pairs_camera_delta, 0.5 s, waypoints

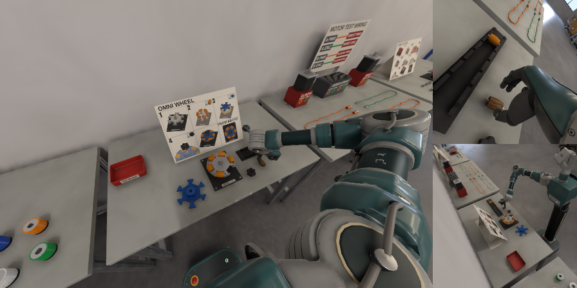R 242 71 726, 0 65 76, 89 -34 29, 44, tips 15 17 124, 24 76 126, 6 76 125, -10 40 65, -22 39 59. Base. Head -26 49. Camera 648, 0 -65 -76

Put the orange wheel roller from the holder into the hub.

position x=+113 y=-120 z=+85 rotation rx=+0.4 ry=+0.7 rz=+0.0 grip=-1 thumb thumb_x=+0 thumb_y=-1 thumb_z=+0 index index_x=+0 index_y=+0 index_z=+0 middle middle_x=+0 middle_y=+0 middle_z=+0 ring ring_x=+0 ring_y=+0 ring_z=+1 little little_x=+0 little_y=+0 little_z=+0 | base forward=+0 left=+0 turn_left=+0.0
